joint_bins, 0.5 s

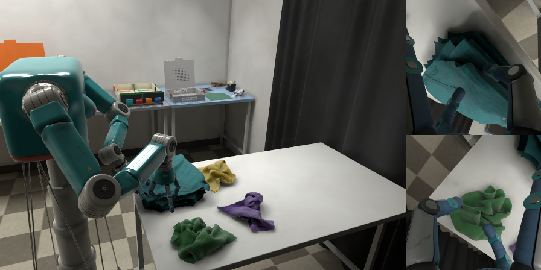R joints 21 48 -30 116 54 -102 44, 364 -309 980, 0 0 -100, 100 4 0, 45, tips 0 -29 123, 95 0 110, 0 29 123, -96 0 109. L joints 53 -6 -95 83 19 -90 111, 312 -88 896, 55 0 -84, -84 -3 -55, 40, tips 0 27 123, 95 0 110, 0 -27 123, -94 0 111. Torso joints 626. Base. Camera 168 -1213 1615, 32 86 -39, 94 -34 3

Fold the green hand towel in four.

128 128 128 128 128 128 128 91 128 128 128 128 128 128 128 128 128 128 128 128 137 153 162 176 171 106 112 80 128 128 128 128 128 128 128 128 128 127 128 127 127 128 128 128
